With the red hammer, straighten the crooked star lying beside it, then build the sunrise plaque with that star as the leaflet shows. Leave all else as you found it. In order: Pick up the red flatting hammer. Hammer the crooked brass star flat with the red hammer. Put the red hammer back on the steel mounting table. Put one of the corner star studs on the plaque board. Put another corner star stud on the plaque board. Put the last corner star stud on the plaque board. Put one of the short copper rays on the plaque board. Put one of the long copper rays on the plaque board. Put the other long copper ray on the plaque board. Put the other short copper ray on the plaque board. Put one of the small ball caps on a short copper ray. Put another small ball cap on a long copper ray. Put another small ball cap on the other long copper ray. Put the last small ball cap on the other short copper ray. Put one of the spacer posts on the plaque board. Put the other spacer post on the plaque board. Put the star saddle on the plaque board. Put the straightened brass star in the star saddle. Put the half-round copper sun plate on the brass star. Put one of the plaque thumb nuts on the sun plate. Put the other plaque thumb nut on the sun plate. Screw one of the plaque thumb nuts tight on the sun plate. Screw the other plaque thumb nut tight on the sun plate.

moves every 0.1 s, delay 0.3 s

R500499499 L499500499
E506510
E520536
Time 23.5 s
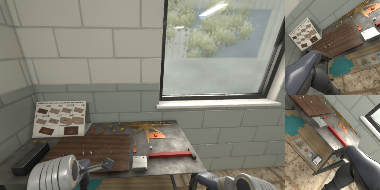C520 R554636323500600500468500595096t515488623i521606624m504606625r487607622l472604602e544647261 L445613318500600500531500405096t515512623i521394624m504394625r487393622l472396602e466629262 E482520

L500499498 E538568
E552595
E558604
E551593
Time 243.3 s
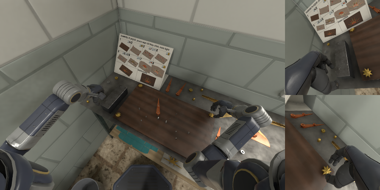C553 R608654330490599504510497600029t515525624i524569625m506569625r490540566l478539559e555629266 L438632338499600500484500401021t515478624i515428625m507457574r490460566l479461560e384603256 E500553

R559502486502484496500
R556502486501485496500
R551501487501486496500
R541501490501489497500
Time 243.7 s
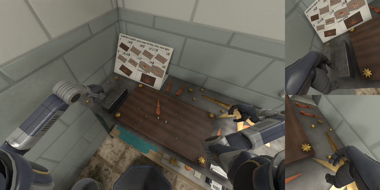C553 R634655324494600503484496599029t515525624i524569625m506569625r490540566l478539559e577618275 L438632338499600500484500401021t515478624i515428625m507457574r490460566l479461560e384603255 E500553

R529501492501492497500
R517500495501495498500
hold
hold
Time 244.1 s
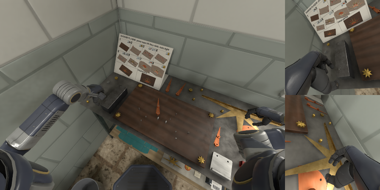C553 R654656320497600504466496594029t515525624i524569625m506569625r490540566l478539559e597604274 L438632338499600500484500401021t515478624i515428625m507457574r490460566l479461560e384603256 E500553

hold
hold
hold
hold
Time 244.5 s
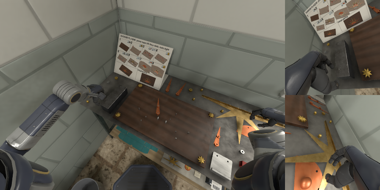C553 R658656319498600504463496593029t515525624i524569625m506569625r490540566l478539559e600602273 L438632338499600500484500401021t515478624i515428625m507457574r490460566l479461560e384603256 E500553

R498499499
hold
hold
hold
B500500502
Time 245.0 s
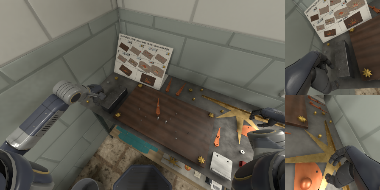C553 R657656319498600504463496593029t515525624i524569625m506569625r490540566l478539559e599602273 L438632338499600500484500401021t515478624i515428625m507457574r490460566l479461560e384603256 E500553

B499499510
B498499521
B498498533
B497497542
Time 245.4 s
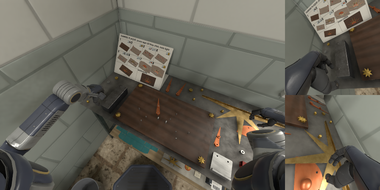C553 R657656319498600504463496593029t515525624i524569625m506569625r490540566l478539559e599602273 L438632338499600500484500401021t515478624i515428625m507457574r490460566l479461560e384603256 E500553

B497497551
B496497560
B496496567
B495495572
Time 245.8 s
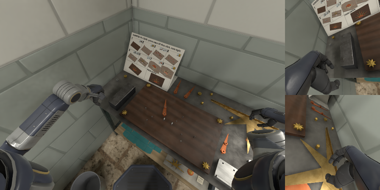C553 R657656319498600504463495593029t515525624i524569625m506569625r490540566l478539559e599602273 L438632338499600500484500401021t515478624i515428625m507457574r490460566l479461560e384603256 E500553

B495495575
B495495577
B495495577
B495495577
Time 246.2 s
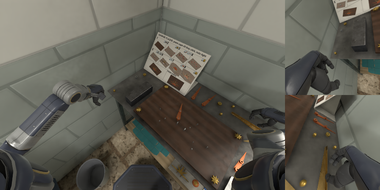C553 R657656319498600504463496593029t515525624i524569625m506569625r490540566l478539559e599602273 L438632338499600500484500401021t515478624i515428625m507457574r490460566l479461560e384603256 E500553

B495495574
B495496569
B495496563
B496497556
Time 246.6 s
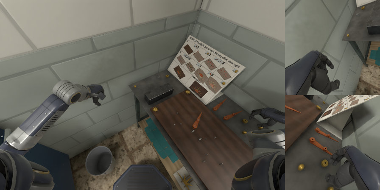C553 R657656319498600504463496593029t515525624i524569625m506569625r490540566l478539559e599602273 L438632338499600500484500401021t515478624i515428625m507457574r490460566l479461560e384603256 E500553

B497497547
B498498537
B498498527
B499499516
